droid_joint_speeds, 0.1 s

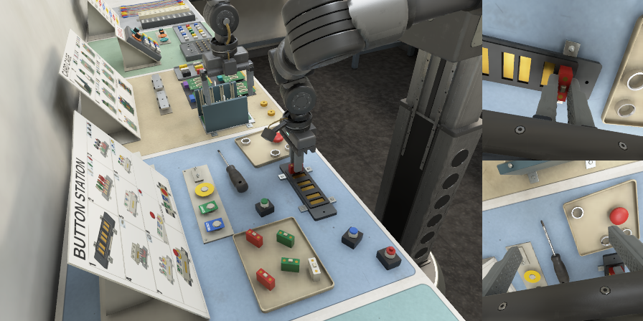R joints 106 24 -126 114 -58 2 -90, 467 -197 171, 0 0 -100, -100 7 0, 110. L joints 84 -7 -125 102 -57 -12 13, 369 6 35, -1 0 -100, -6 -100 0, 13. Torso joints 867. Base. Camera 723 616 617, -25 -74 -62, -92 37 -8

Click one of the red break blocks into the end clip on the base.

[-0.01, 0.01, -0.01, -0.05, 0.01, 0.03, -0.05, 0.00, -0.15, 0.06, 0.12, -0.10, -0.14, -0.10, -0.14, 1.00, -0.004, 0.000, 0.000, 0.00]
